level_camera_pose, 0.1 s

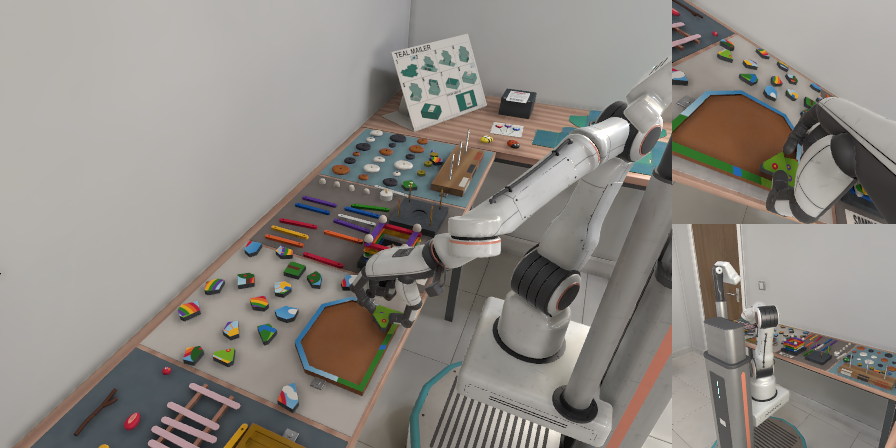R 87 754 744, -9 100 -2, -83 -7 55, 18, tips 24 39 155, 25 91 157, 9 64 89, -14 60 80, -31 59 72. Camera 787, -1 57 82, 100 1 0
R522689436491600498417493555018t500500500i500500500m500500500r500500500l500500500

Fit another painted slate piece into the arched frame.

R522691436491600499417493555002t501511496i502489495l501499501
